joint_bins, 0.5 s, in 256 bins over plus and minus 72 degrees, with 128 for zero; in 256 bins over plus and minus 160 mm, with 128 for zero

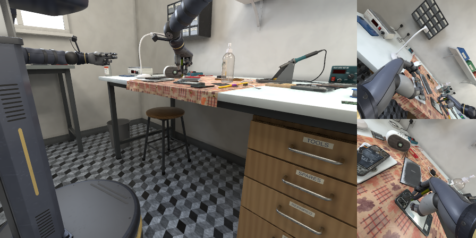R joints 72 50 -107 109 15 -52 89, 547 -192 818, 16 3 -99, 98 8 16, 23, tips 15 28 124, 24 66 126, 6 66 125, -10 41 59, -22 40 54. L joints -17 27 7 103 120 -36 -3, 470 229 905, 29 -96 0, -96 -29 0, 35, tips 15 -22 124, 24 -72 125, 6 -72 125, -10 -40 66, -22 -39 59. Torso joints 703. Base. Camera -283 -670 856, 82 49 -29, 52 -86 0

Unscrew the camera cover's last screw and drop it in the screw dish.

117 101 146 115 143 58 174 62 128 128 128 128 128 128 128 128 128 128 128 128 127 129 128 128 128 128 129 128 128 129 92 128 128 128 128 128 128 128 128 128 128 128 128 128 128 128 127 128 128 128
